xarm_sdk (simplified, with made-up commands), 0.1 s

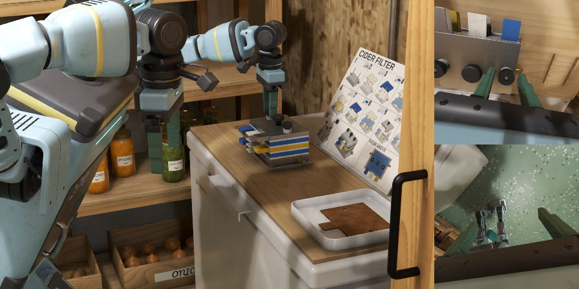R 354 -247 302, 0 0 -100, 0 -100 0, 110. L 452 522 130, -1 0 -100, -39 92 1, 42. Base. Camera 648 -1357 748, -17 92 -35, 98 17 -3
right.set_servo_cartesian([354.5, -247.1, 302.0, -180.0, 0.0, 0.0])
right.set_gripper_position(850)
left.set_servo_cartesian([451.8, 522.4, 130.4, 179.7, -0.3, -157.0])
left.set_gripper_position(323)
base.move(0.0, 0.0, 0.0)

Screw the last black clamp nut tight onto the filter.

right.set_servo_cartesian([354.4, -247.1, 302.0, -180.0, 0.0, 0.0])
left.set_servo_cartesian([451.9, 522.4, 145.3, 179.7, -0.2, -156.9])
left.set_gripper_position(632)
base.move(0.0, 0.1, 0.0)
